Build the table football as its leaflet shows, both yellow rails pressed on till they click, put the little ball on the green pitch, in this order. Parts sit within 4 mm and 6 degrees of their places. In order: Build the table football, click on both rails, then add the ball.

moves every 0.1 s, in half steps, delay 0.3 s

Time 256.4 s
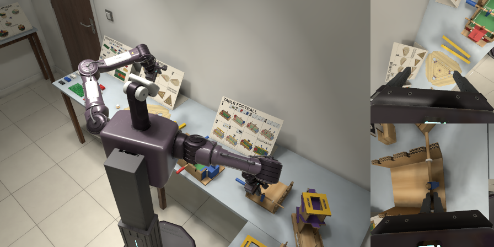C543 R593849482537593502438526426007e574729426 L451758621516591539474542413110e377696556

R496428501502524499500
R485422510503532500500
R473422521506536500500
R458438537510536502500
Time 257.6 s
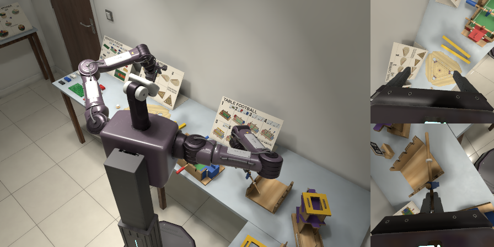C543 R574820500532595501409531474007e577729435 L451758621516591539474542413110e377696556

R435500556506536510500e500490598
R437498552502536509500e491478603 Le504500502
R441498548499534508500e482472604
R444498546494534508500e473468603
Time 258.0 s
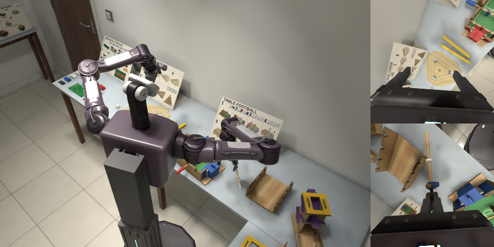C543 R558821515525597502403525504007e579728459 L451758621516591539474542413110e377696556

R446498542488534508500e465468602
R448500538484532506500e456470599
R451504535484530506500e448474593
R454512535481530506500e446486584
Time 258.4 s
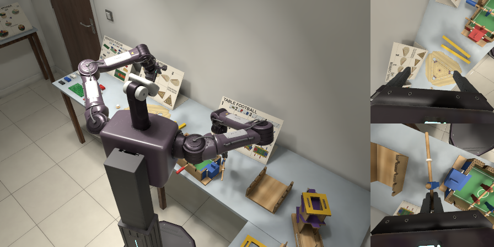C543 R547821525519598495406520526007e576723476 L451758621516591539474542413110e376696555

R457522532481530506500e445512577
R460536527483530504500
R466548519484532503500
R477558510486530502500
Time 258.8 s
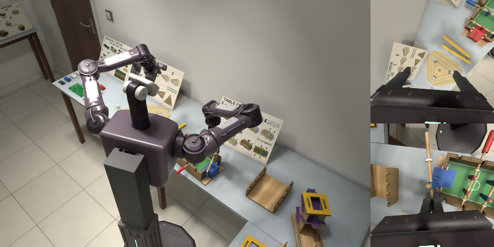C543 R536822533511597478414521546007e565718496 L451758621516591540474542413110e376696555

R487560503491526502500
R494546500497520500500
R499528498500512500500
R500512497
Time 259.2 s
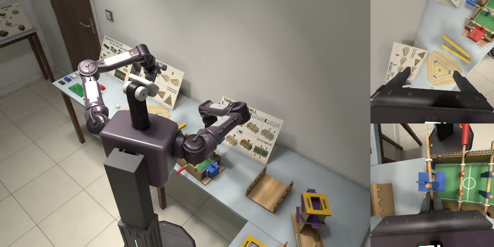C543 R529832538502593464426526562007e555727508 L450758622516591539474542413110e376696555

hold
hold
hold
hold
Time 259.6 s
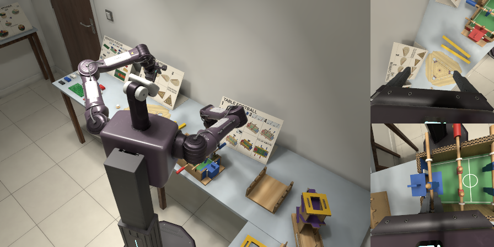C543 R528840539498592462432527569007e554733509 L451758621516591539474542413110e376696555

hold
R502498499
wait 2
R500500497
hold
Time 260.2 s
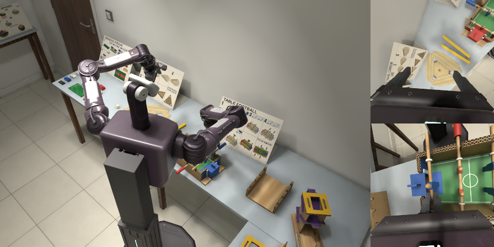C543 R529840539498592462432527569007e554733509 L450758621516591539474542413110e376696555

R499500496
R499508493497500497500
R498518491495500491500
R498516494494500490500
R499510496492498491500
R502508496493498492500
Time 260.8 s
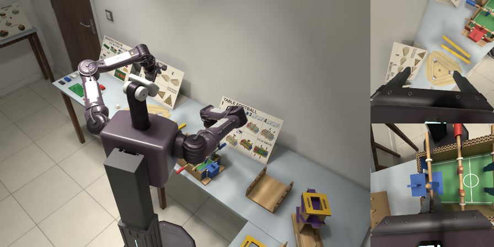C543 R529842538500592461433529568007e552735511 L451758621516591539474542413110e376696555

R502508496495500494500
R500508497496502495500
R499510496499500498500
R500516497500498500500e481508511
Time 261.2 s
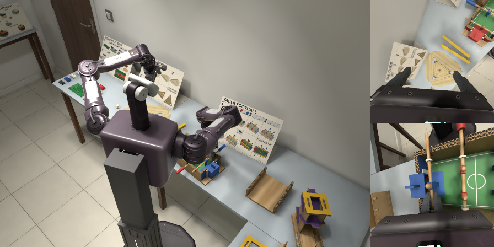C543 R529844538505590456434536566007e548737514 L450758622516591539474542413110e376696555

R499520498500496500500
R499518498
R499514498
hold
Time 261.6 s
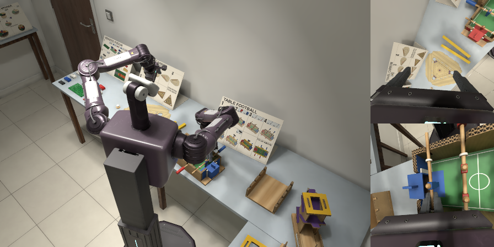C543 R529847538507589454435539565007e545738516 L450758621516591539474542413110e376696555

hold
hold
R500500497496498495500
R500500497492498491513
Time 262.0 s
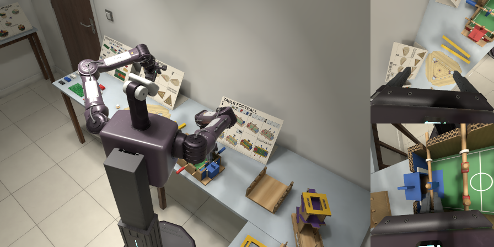C543 R529850538507589454435539565007e543740516 L450758621516591539474542413110e376696555

hold
R499500498499498498500
hold
hold
